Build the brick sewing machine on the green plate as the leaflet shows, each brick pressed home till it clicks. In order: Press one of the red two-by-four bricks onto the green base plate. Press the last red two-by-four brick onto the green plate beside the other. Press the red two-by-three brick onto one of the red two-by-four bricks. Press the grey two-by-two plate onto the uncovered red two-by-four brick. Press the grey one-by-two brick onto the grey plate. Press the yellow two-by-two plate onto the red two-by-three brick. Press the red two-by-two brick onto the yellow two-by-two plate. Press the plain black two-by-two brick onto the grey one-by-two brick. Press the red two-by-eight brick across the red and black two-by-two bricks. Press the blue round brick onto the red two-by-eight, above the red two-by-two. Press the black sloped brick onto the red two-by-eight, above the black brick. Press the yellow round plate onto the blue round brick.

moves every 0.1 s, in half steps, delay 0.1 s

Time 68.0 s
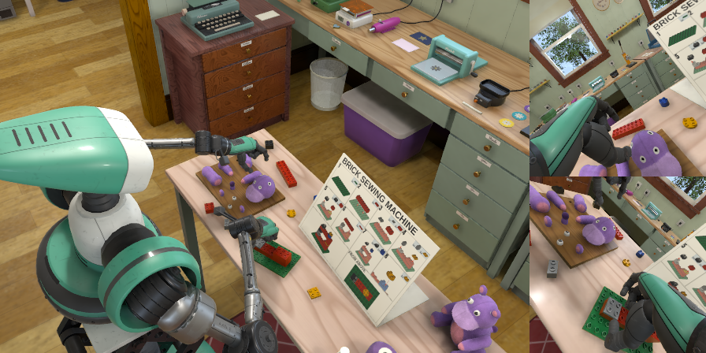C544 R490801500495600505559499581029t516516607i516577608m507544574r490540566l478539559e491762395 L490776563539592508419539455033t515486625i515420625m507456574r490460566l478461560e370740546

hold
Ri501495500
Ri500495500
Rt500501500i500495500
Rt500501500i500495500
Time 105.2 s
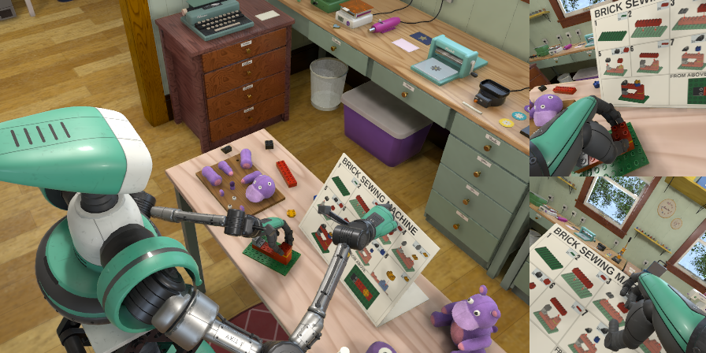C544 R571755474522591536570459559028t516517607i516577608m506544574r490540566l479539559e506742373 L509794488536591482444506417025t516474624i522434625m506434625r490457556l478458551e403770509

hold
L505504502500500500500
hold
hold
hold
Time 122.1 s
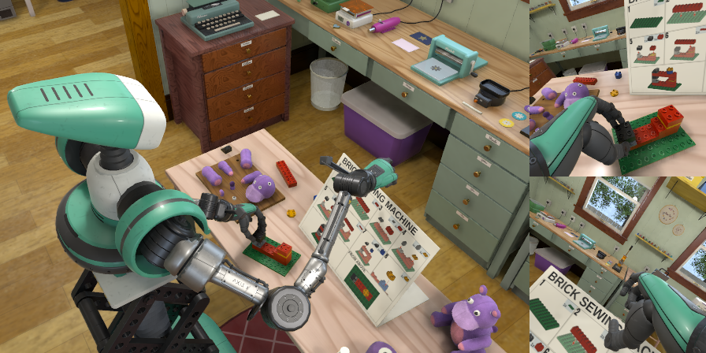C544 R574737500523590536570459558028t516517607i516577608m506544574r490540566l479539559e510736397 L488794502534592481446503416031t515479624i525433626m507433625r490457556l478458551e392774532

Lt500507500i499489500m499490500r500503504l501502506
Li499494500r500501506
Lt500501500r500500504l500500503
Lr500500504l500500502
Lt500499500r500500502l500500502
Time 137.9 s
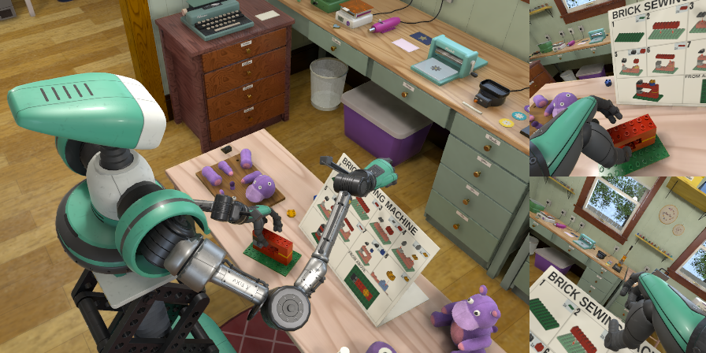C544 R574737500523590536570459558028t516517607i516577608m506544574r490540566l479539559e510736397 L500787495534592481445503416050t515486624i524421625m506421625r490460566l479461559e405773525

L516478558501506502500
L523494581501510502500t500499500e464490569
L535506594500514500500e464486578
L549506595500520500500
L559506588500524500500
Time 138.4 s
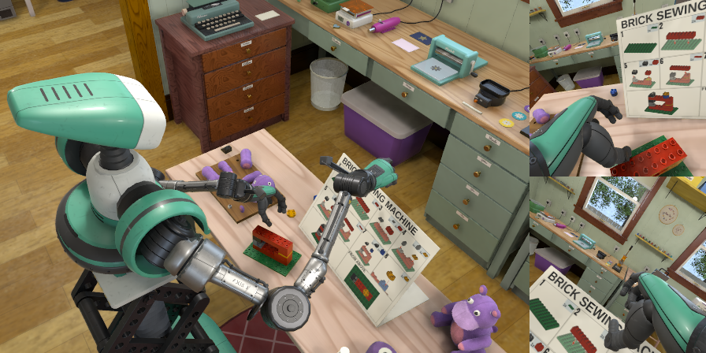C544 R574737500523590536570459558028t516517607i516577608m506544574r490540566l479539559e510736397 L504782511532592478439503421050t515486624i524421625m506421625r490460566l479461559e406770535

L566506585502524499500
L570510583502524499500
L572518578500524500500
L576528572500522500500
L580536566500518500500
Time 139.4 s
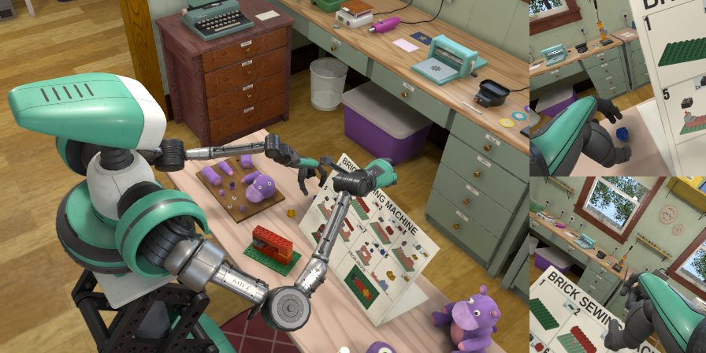C544 R574738500523590536570459558028t516517607i516577608m506544574r490540566l479539559e510736397 L538792549521593469414503449050t515486624i524421625m506421625r490460566l479461559e425753548

L516524506502502499500
L509512501
hold
hold
hold
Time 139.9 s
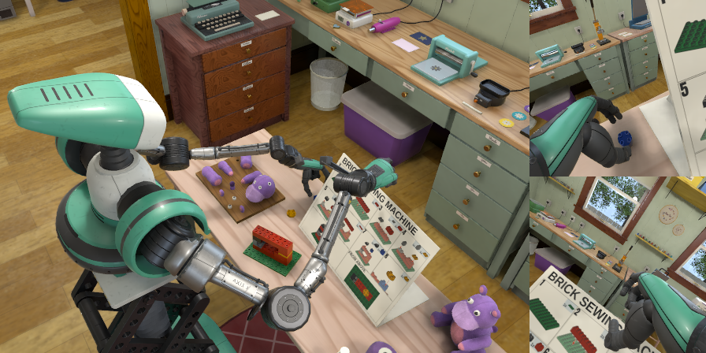C544 R574737500523590536570459558028t516517607i516577608m506544574r490540566l479539559e510736397 L540796551521593469413503452050t515486624i524421625m506421625r490460566l479461559e428752547

hold
hold
L507506501
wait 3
L509518501499504498500
L509530501498508496500
L509542501499508498500
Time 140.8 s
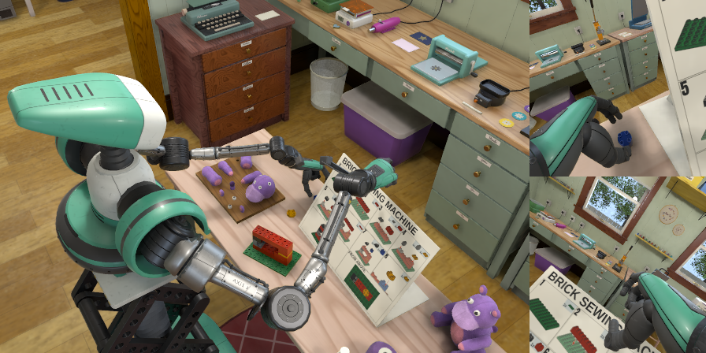C544 R574737500523590536570459558028t516517607i516577608m506544574r490540566l479539559e510736397 L541797551521592468412504452050t515486624i524421625m506421625r490460566l479461559e429752546

L509546501499504498500
L507540501
L505532502
L507518501
hold
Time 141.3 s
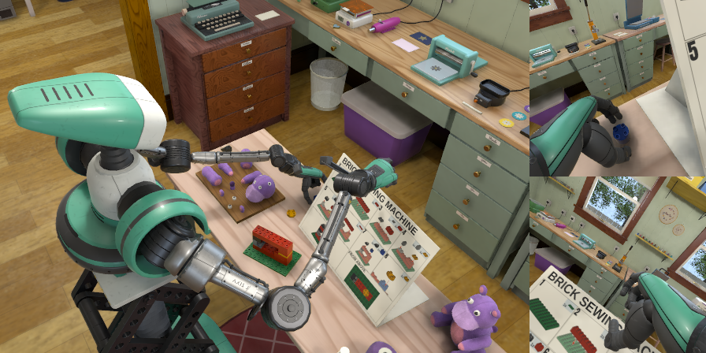C544 R574738500523590536570459558028t516517607i516577608m506544574r490540566l479539559e510736397 L541806551522592467410505456050t515486624i524421625m506421625r490460566l479461559e430752544

hold
Lt500497500i500503500m500503500
L506504500t500495500i500505500m500505500
Lt500495500i500505500
L507504501t500496500i500505500m500505500
Lt500496500i500505500m500505500
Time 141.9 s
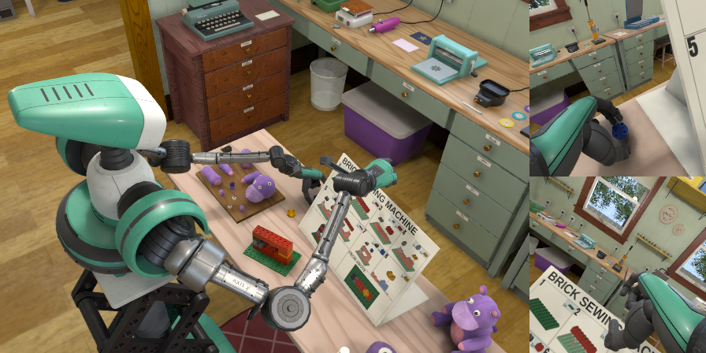C544 R574737500523590536570459558028t516517607i516577608m506544574r490540566l479539559e510736397 L541806551522592467410505456041t515482624i524426626m506425625r490460566l479461559e430752544

Lt500496500i500505500m500505500
Lt500496500i500506500m500505500
Lt500496500i500506500m500505500
Lt500496500i500506500m500505500
Lt500501500i500501500m500505500
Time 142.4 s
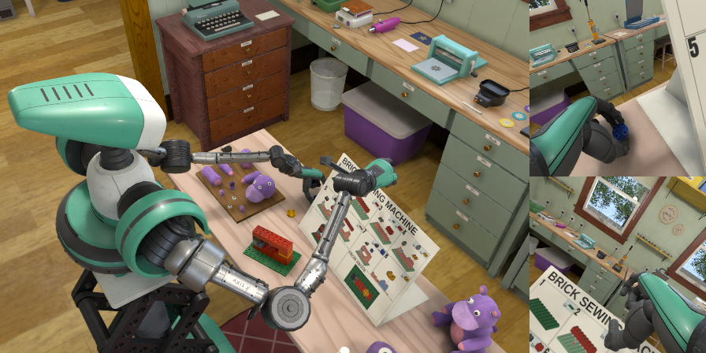C544 R574737500523590536570459558028t516517607i516577608m506544574r490540566l479539559e510736397 L541806551522592467411505456029t515477625i524433626m506433625r490460566l479461559e430752544

Lt500495499i500503499m500502499
Lt501486497i499507498m500504498r500500498l500500498
Lt502478494i499510497m500506497r500500497
Lt501484496i499508498m500506498r500500497l501500497
L507502501t501483496i498509497m500507497r500500497
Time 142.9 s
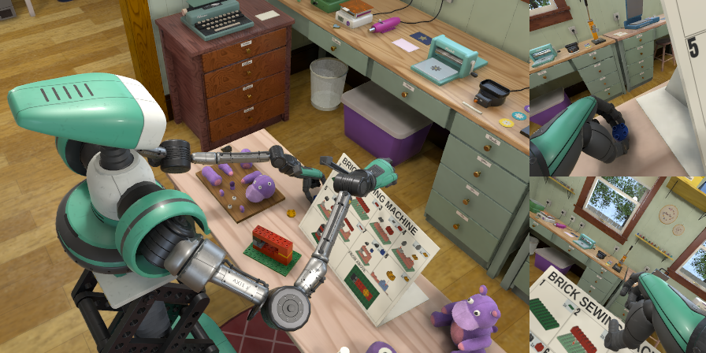C544 R574737500523590536570459558028t516517607i516577608m506544574r490540566l479539559e510736397 L541806551522592467410505456025t515475624i524435626m506435625r490460564l479461558e430752544

L506488500m500508497r500500497l501499497e466508527
L501470497t502483496i498510497r500500497
L489452485500498500500t502482495r500500497l500500498
L476444469500496500500r500499497l500500498
L459440454500494500500t503480495m500509497l500500498
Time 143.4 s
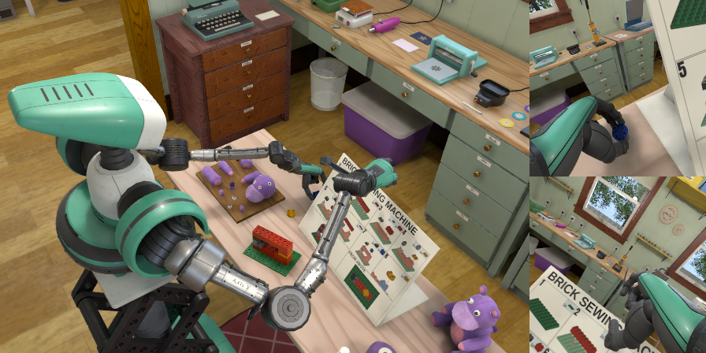C544 R574738500523590536570459558028t516517607i516577608m506544574r490540566l479539559e510736397 L540799550522592467411505455025t515475624i524436625m506435625r490460559l479460554e427753547

L447444440499492503500t503478494i498511497l500499498
L439448432499490503500m500510496r499499499
L438448431498490501500i498512497l500499499
L437448429498492501500r500499499l500499499e434522513
L439452428499492503500e443518509
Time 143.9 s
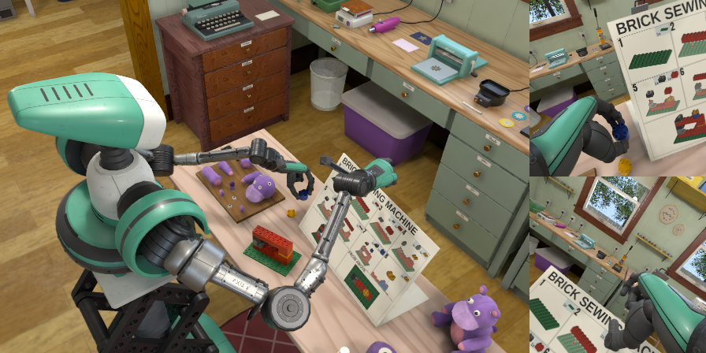C544 R574738500523590536570459558028t516517607i516577608m506544574r490540566l479539559e510736397 L525783534525592469415506448025t515475624i524435626m506435625r490458557l478459551e414760548

L441466421499488503500e450522495
L443480411501482502500e457528481
L446492403501480502500
L450500402499478503500
L452504401499476503500
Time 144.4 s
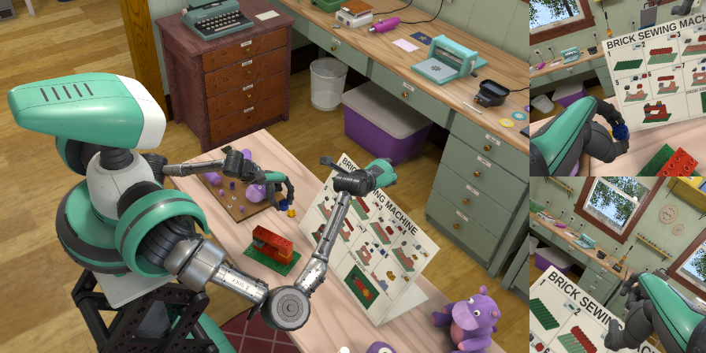C544 R574738500523590536570459558028t516517607i516577608m506544574r490540566l479539559e510736397 L508774512529592474423506437025t515475624i524435626m506435625r490458556l478459551e408766542

L461506403498474501500
L493508421498474501500
L527512445501474502500e519504457
L539522468501480502500
L535528485501486502500
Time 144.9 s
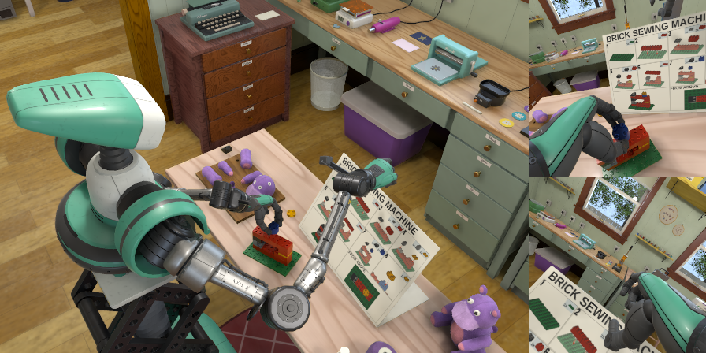C544 R573737500523590536570459558028t516517607i516577608m506544574r490540566l479539559e510736397 L502775491534592480439505421025t515475624i524435626m506435625r490458556l478459551e413770525

L521520493
hold
hold
hold
hold
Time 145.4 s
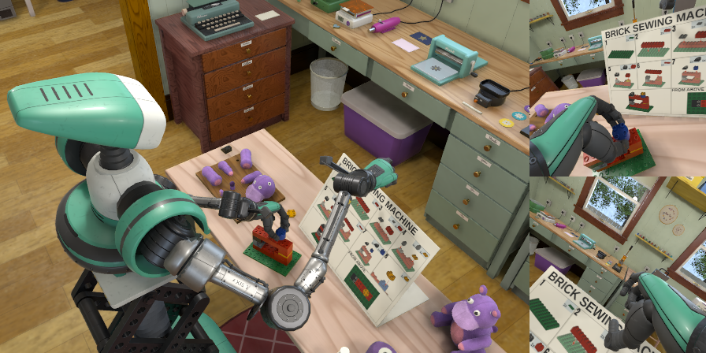C544 R573737500523590536570459558028t516517607i516577608m506544574r490540566l479539559e510736397 L506778489534592483445505417025t515475624i524435626m506435625r490458556l478459551e416770521

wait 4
L506512500498498501500t504467487i498518493m499515493l500500501
L508520499t506458481i497523491m499520491
L508522499t506457480r499499500
L506522498501498502500t506457479i495523490m499521490
L504520498l500500499
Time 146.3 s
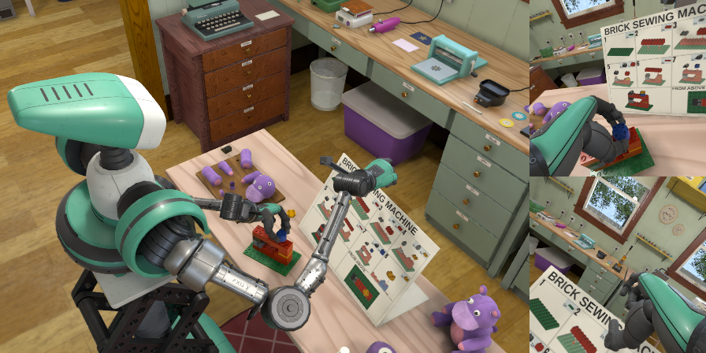C544 R574738500523590536570459558028t516517607i516577608m506544574r490540566l479539559e510736397 L507780489534592482445505417023t515474624i526437626m507435625r490458556l478459551e416770521

L504516498
hold
hold
hold
L506500500500496500500
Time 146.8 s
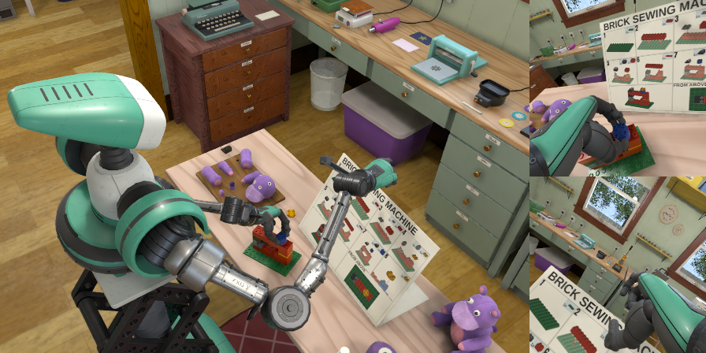C544 R574737500523590536570459558028t516517607i516577608m506544574r490540566l479539559e510736397 L506783489534592483446504416023t515474624i526437625m508435625r489457556l478459551e415770521

L506496500501492502500
L504502500
L504512500
Lt508457479m497522490
hold
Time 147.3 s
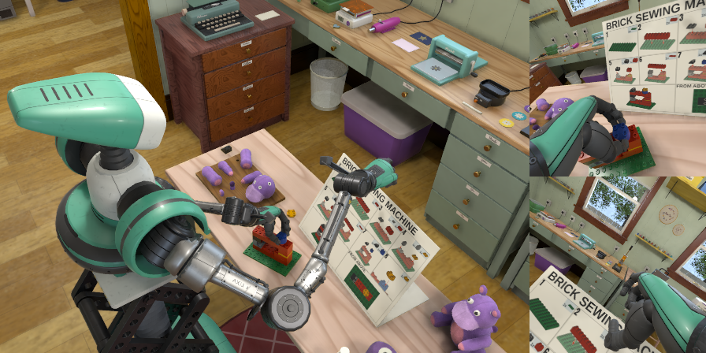C544 R574737500523590536570459558028t516517607i516577608m506544574r490540566l479539559e510736397 L507783489534593484449504414023t515474624i526437625m509435625r489457556l478459551e415770519

hold
L504508498
L503510497502500499500
L503510497
L504510498
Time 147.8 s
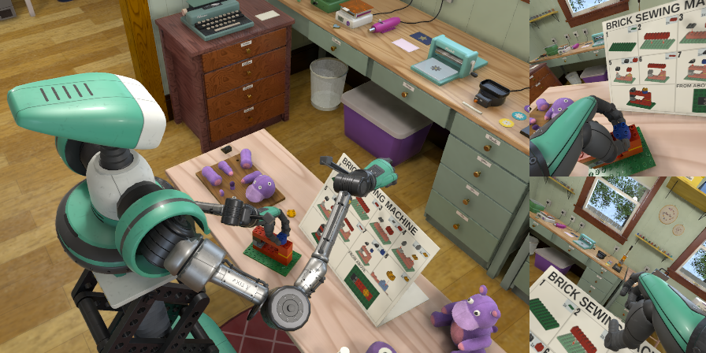C544 R574737500523590536570459558028t516517607i516577608m506544574r490540566l479539559e510736397 L506783489535593485449505414023t518474624i526436626m510435625r489457556l478459551e415770519

hold
hold
L504504500
L503500501500504500500m495522489
L503506501
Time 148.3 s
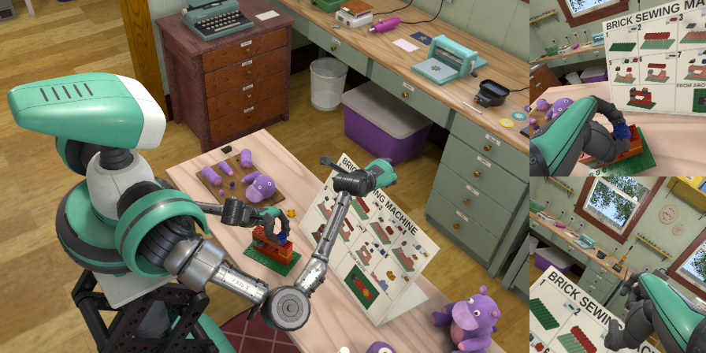C544 R574738500523590536570459558028t516517607i516577608m506544574r490540566l479539559e510736397 L506783490534593485448505415023t518474624i526436625m510435625r489457556l478459551e415770519

L504512500
Lm499520491
L504510500
hold
hold
L504514500
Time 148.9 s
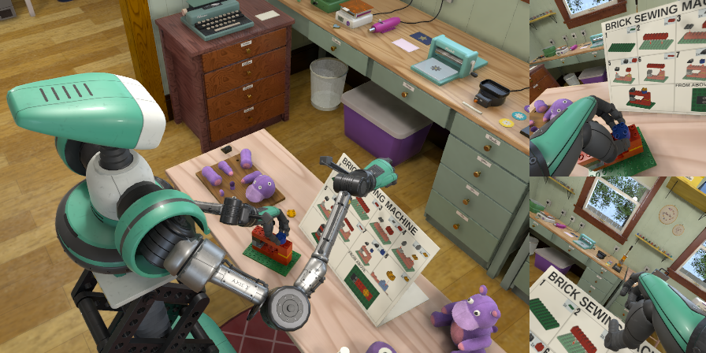C544 R573737500523590536570459558028t516517607i516577608m506544574r490540566l479539559e510736397 L506783490535592484447506415022t518474624i525436626m504437625r489457556l478459551e414771520

L504518500t504457479m501518491
L504522500
L504524500
L504526500
L504526500e474508522
Lt503457479i495524490
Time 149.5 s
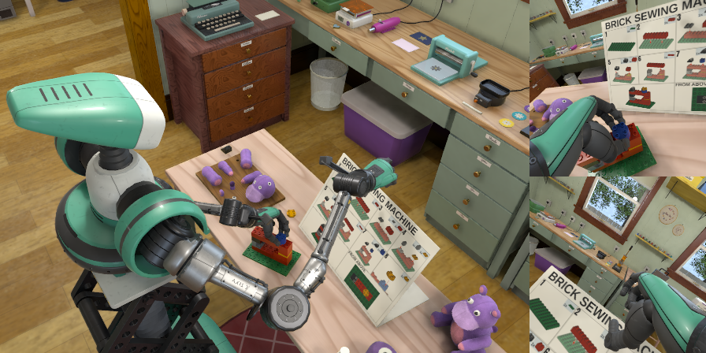C544 R573737500523590536570459558028t516517607i516577608m506544574r490540566l479539559e510736397 L506784490535592484447506416022t518474624i525436625m503437624r489457556l478459551e414771520

Li495523491m502519491
hold
hold
L506520500
L506516500
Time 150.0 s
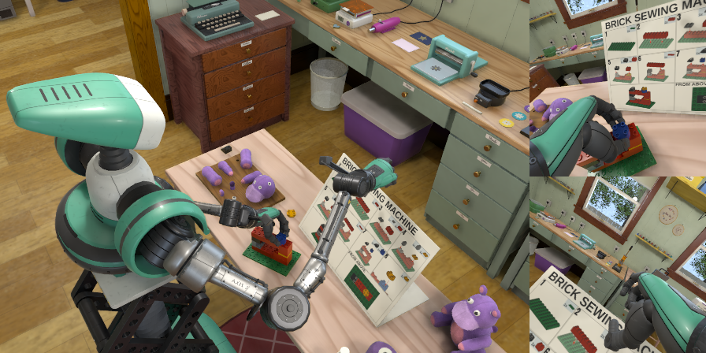C544 R573737500523590536570459558028t516517607i516577608m506544574r490540566l479539559e510736397 L506784490536592484447506415023t518473624i525435626m506436625r489457556l478459551e414771521

L506514500
L506510500
hold
hold
L504504498500500500500
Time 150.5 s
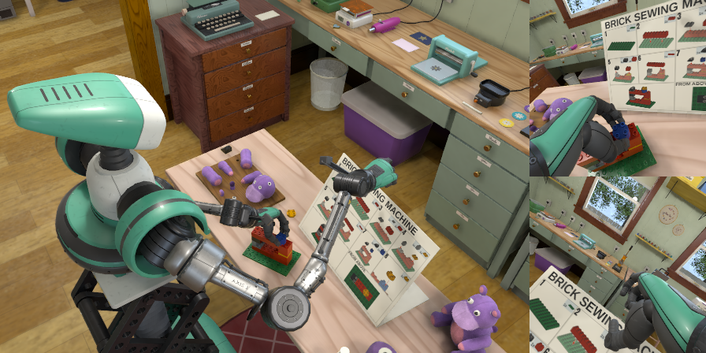C544 R573737500523590536570459558028t516517607i516577608m506544574r490540566l479539559e510736397 L506784490535592484447506415023t517473624i524435626m506436625r489457556l478459551e414771521

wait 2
L506504500
Lt502472490i498515495m500513494
Lt500495499i500503499m500502499
Lt500501500i500499500m500499500
Lt500501500i499499500m500499500
Lt500501500i499498500m500498500
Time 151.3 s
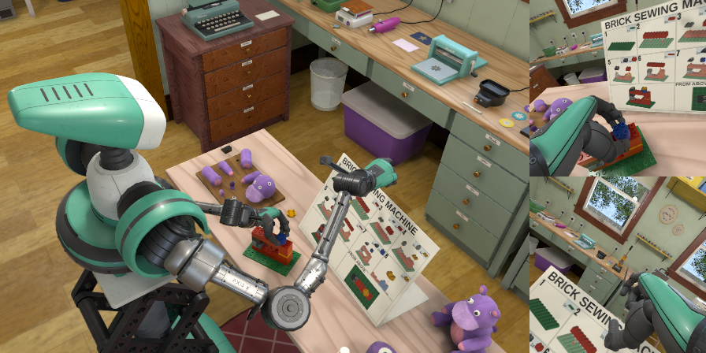C544 R574737500523590536570459558028t516517607i516577608m506544574r490540566l479539559e510736397 L506784490535592484447506415026t517475624i525434626m506435625r489457556l478459551e414771521

Lt500502500i499498500m500498500
Lt499506499i499493499m500492500r500501502l501501502
Lt499510499i500489499m500487500r500502504l501501503
Lt498508500i500490500m500490500r501503504l501502506
Lr500501505l500500504
Lr500500504l500500502
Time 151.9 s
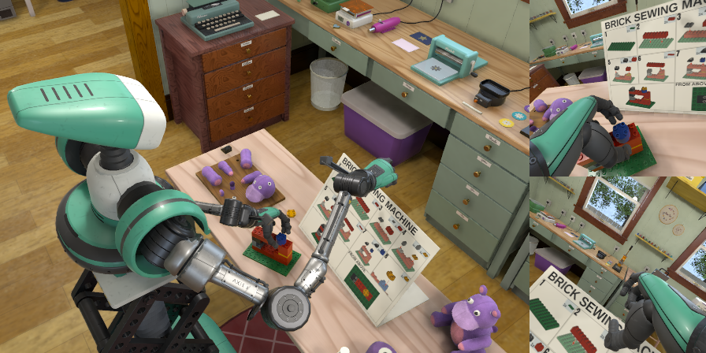C544 R574737500523590536570459558028t516517607i516577608m506544574r490540566l479539559e510736397 L506784490535592484447506415048t516485624i524422625m506422625r490459560l478460554e414771521

Lr500500504l500500502
Lt500499500r500500502
L504506500r500500502
L504506500499500503500l501500501
Ll501500501
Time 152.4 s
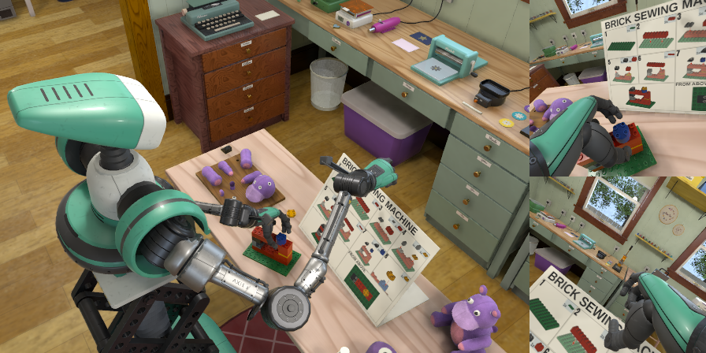C544 R574737500523590536570459558028t516517607i516577608m506544574r490540566l479539559e510736397 L506784490535592484447505415050t515486624i524420626m506421625r490460565l478460558e414771521

L506496500
L506482500l500501501
L506470500
L504464498
L504468498
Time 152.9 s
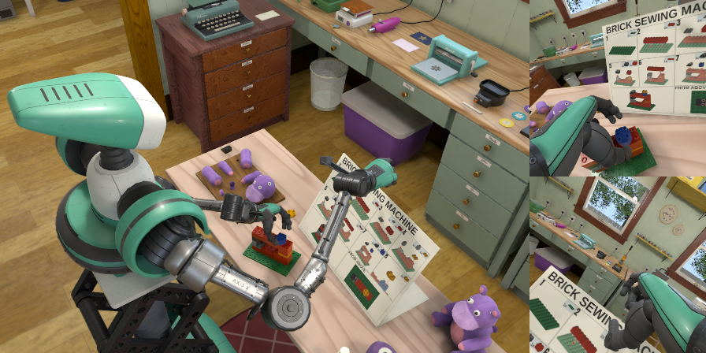C544 R574737500523590536570459558028t516517607i516577608m506544574r490540566l479539559e510736397 L506780490534593484447505415050t515486624i524420626m506421625r490460566l479461559e416770520

L504484500
hold
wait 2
Lt500502500i499498500m500502499
Lt500509501i497490501m499516491
Lt500518501i495481500m499529475
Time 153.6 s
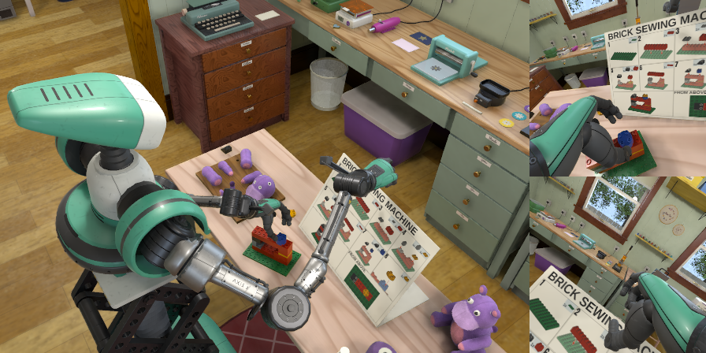C544 R574737500523590536570459558028t516517607i516577608m506544574r490540566l479539559e510736397 L506776490534593484447505415050t515486624i524420626m506421625r490460566l478461559e418769520

Lt500522499i494479498m500530459
Lt500517498i494485497m502518465
hold
Lm500502493
Lm500500495
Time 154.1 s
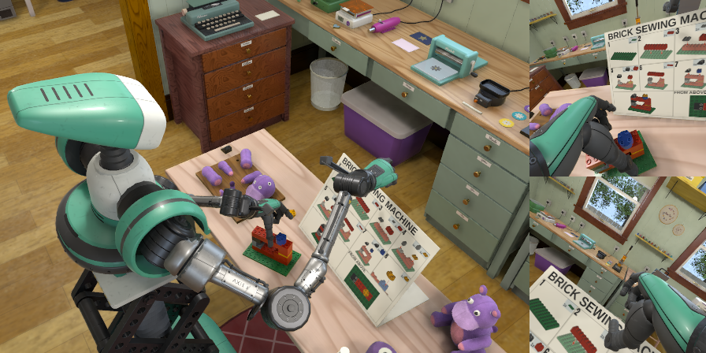C544 R574737500523590536570459558028t516517607i516577608m506544574r490540566l479539559e510736397 L506776490534593484447505415071t515512623i516395624m506457580r490460566l478461559e418769520

L506504500t500495502i500502501m500499496
L510504513500502500500t500489502i500507502
L518504532500504500500t500486501i500511501
L524504553500510500500t500489500i500512500
L528504573499512498500i500511500e466500569
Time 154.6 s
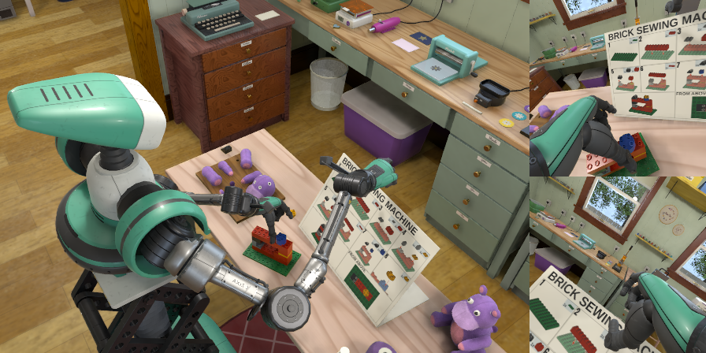C544 R574737500523590536570459558028t516517607i516577608m506544574r490540566l479539559e510736397 L507776493534593483446505416059t515503624i515402626m506456575r490460566l478461559e417769522

L527504591499514498500i500512500
L521504602500516500500t500498498i500506500e449492591
L501502606500516500500t500492500i500505500e434488595
L482502607499512498500t500498500i500503500e416490590
L471504606499510498500t500485499i501517498m500500498r500500498l501499499e403488580
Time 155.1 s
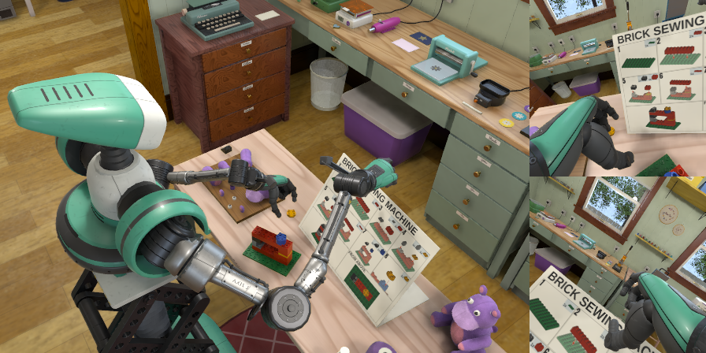C544 R574738500523590536570459558028t516517607i516577608m506544574r490540566l479539559e510736397 L511776517532592479435505424041t515493624i515417625m506456575r490460566l478461559e412766539

L466504604500510500500t500498500i500502500m501500500r500501500l501500500
L466502604500510500500t500497500r500500501
L466504604500508500500m500500501r500500501l500500501
L466504605500508500500
L466506605500508500500
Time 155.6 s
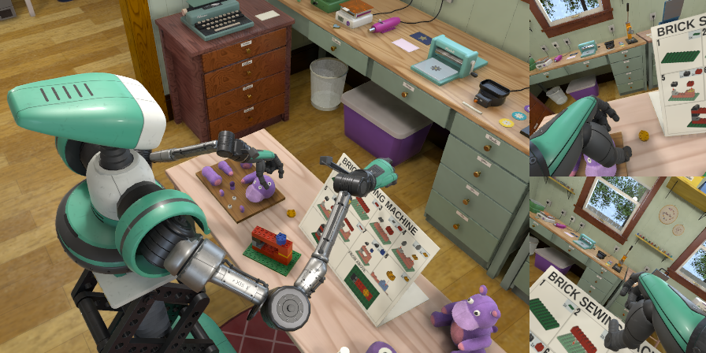C544 R574737500523590536570459558028t516517607i516577608m506544574r490540566l479539559e510736397 L502776542530592476428505430032t515486624i515422625m507456574r490460566l479461559e394762555

L461510603500508500500e399452549
L458514600500506500500e399448543
L452520596
L448526593
L447528592500502500500
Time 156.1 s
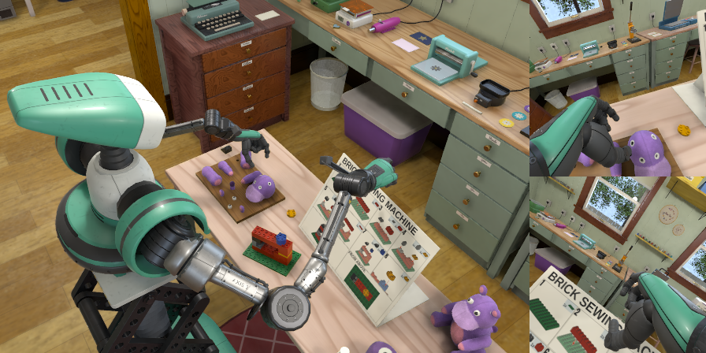C544 R574737500523590536570459558028t516517607i516577608m506544574r490540566l479539559e510736397 L489778572529592474424506436032t515486624i515421625m506456574r490460566l479461560e377752565

L447528592
L446528592
L445530591
L445530591500502500500
L447530590
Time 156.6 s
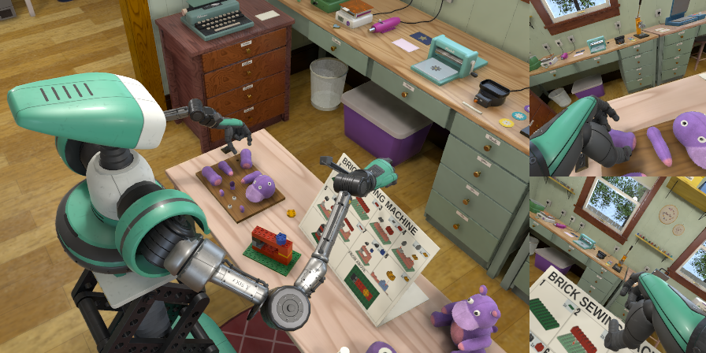C544 R574737500523590536570459558028t516517607i516577608m506544574r490540566l479539559e510736397 L473784596529592473423506436032t515486624i515421625m506456574r490460566l479461560e363742569

L450528586
L455530578
L465534560
L478538540499502503500
L491530519
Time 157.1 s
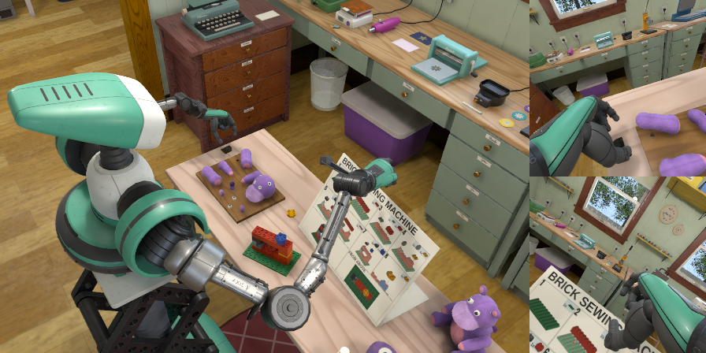C544 R574737500523590536570459558028t516517607i516577608m506544574r490540566l479539559e510736397 L459791618529592473422506437032t515486624i515421625m506456574r490460566l479461560e359738570

L502514504501500502500
hold
hold
hold
hold
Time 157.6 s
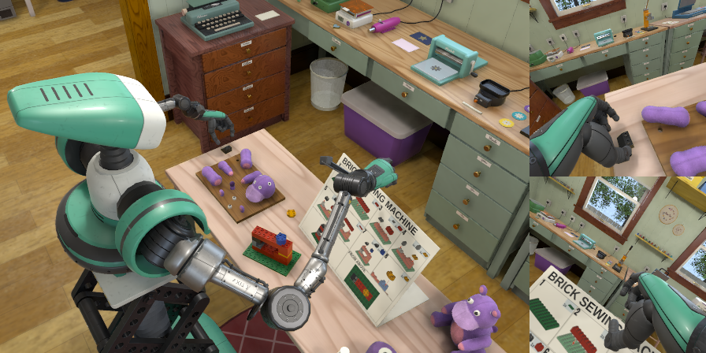C544 R574737500523590536570459558028t516517607i516577608m506544574r490540566l479539559e510736397 L458794620528592473422506438032t515486624i515421625m506456574r490460566l479461560e360739570

L506502498
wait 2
L506516498
L506532500500498500500
L506544500
L506548500
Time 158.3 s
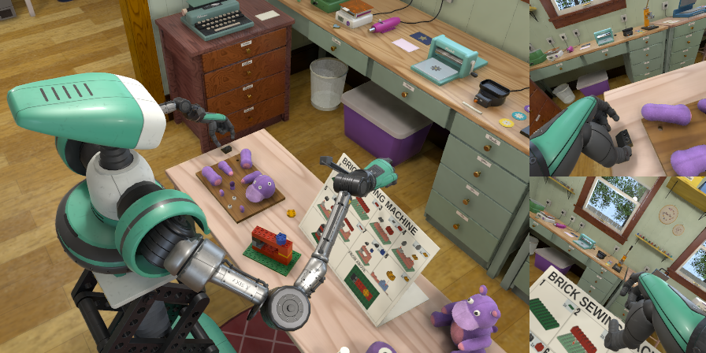C544 R574737500523590536570459558028t516517607i516577608m506544574r490540566l479539559e510736397 L458798621529592473422506437032t515486624i515421625m506456574r490460566l479461560e361741569

L506544498
L506534498
L504518498
hold
hold
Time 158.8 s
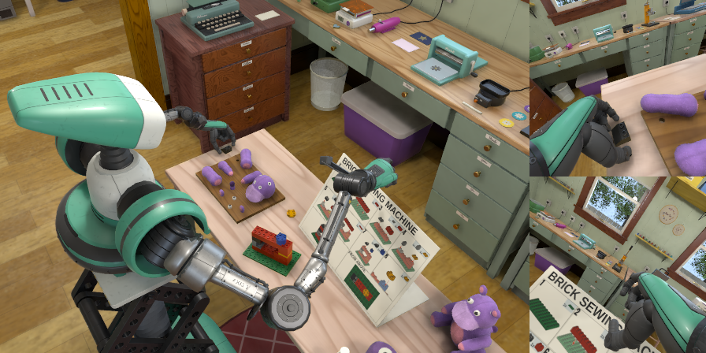C544 R574737500523590536570459558028t516517607i516577608m506544574r490540566l479539559e510736397 L458806621529592473423506437032t515486624i515421625m506456574r490460566l479461560e364745567

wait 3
L504504498
hold
L503502497
hold
L504502498
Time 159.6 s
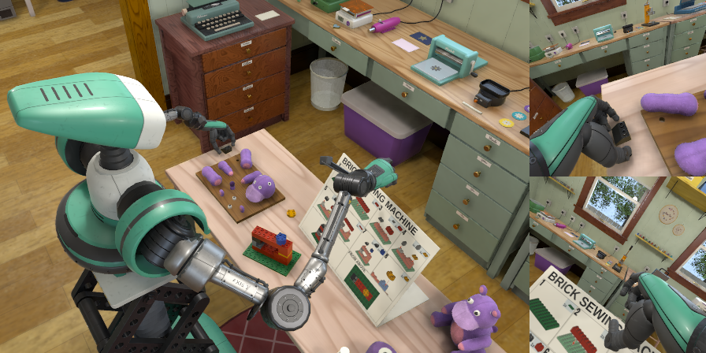C544 R574737500523590536570459558028t516517607i516577608m506544574r490540566l479539559e510736397 L458806621529592473423506437032t515486624i515421625m506456574r490460566l479461560e364745567

Lt500496500i500503500
Lt500494500i500505500
Li500505500
Lt500495500i500505500
Lt500496500i500505500
Lt500496500i500505500
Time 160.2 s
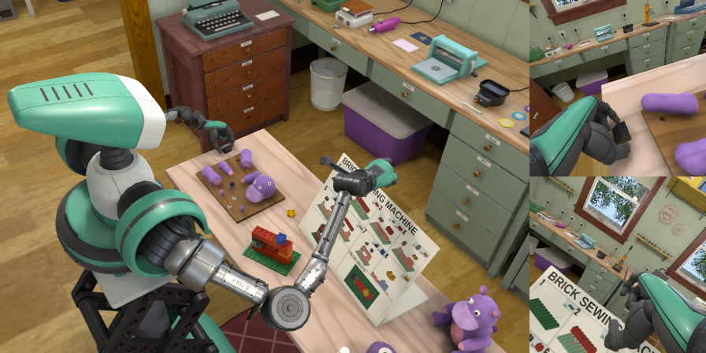C544 R574737500523590536570459558028t516517607i516577608m506544574r490540566l479539559e510736397 L458806621529592473423506437024t515480625i515426625m506456574r490460566l479461560e364745567

Lt500496500i500505500
Lt500496500i500505500
Lt500495500i500505500
Lt500492498i501509498m500500499l500500499
Lt502475492i503524491m500500497r500500497l500500498
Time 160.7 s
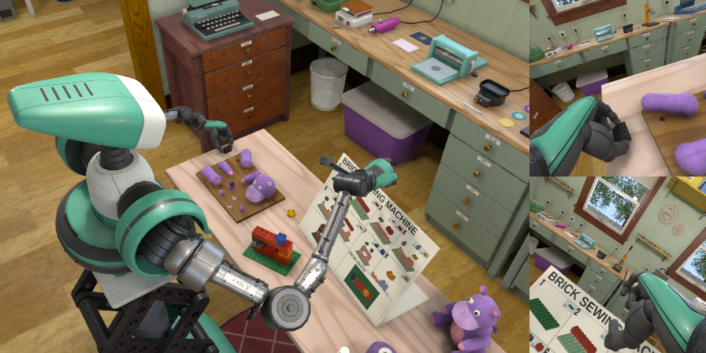C544 R574737500523590536570459558028t516517607i516577608m506544574r490540566l479539559e510736397 L458806621529592473423506437016t515475625i515432626m506456574r490460566l479461560e364745567

Lt504461482i506538481l501500497
Lt505458480i507540479m500500497r500500497
Lt505457479i508540479m500500497r500500497l501499497
Li507541478m500500497r500500497
Lm500500497r500500497l500500498
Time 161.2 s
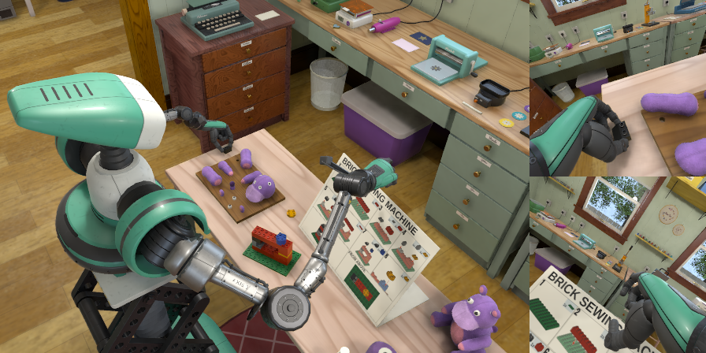C544 R574737500523590536570459558028t516517607i516577608m506544574r490540566l479539559e510736397 L458806621529592473423506437013t515473624i516433625m506456570r490460562l479461556e364745567

Lt505459480m500500497r500500497l500500498
L506500498
L505484496m500500497r500499497l500499498
L506466493
L509448481499498503500
